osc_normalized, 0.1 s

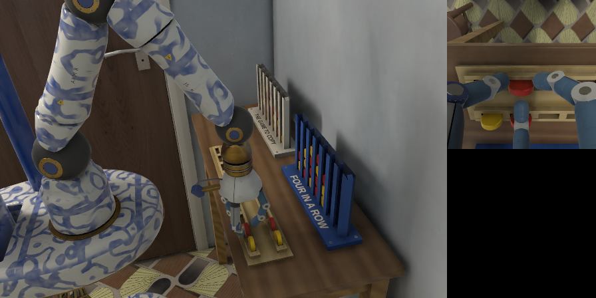R 406 -92 804, 1 0 -100, 50 87 0, 31, tips 0 -24 147, 20 12 147, -21 12 147. Base. Camera 287 -728 1425, 12 83 -54, 98 -20 -9

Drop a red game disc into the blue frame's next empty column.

[-0.001, 0.000, -0.021, 0.000, 0.000, 0.000, 0.59, 0.000, 0.011, 0.001, -0.012, -0.006, 0.001, 0.013, -0.006, 0.000, 0.000, 0.000, 0.000]
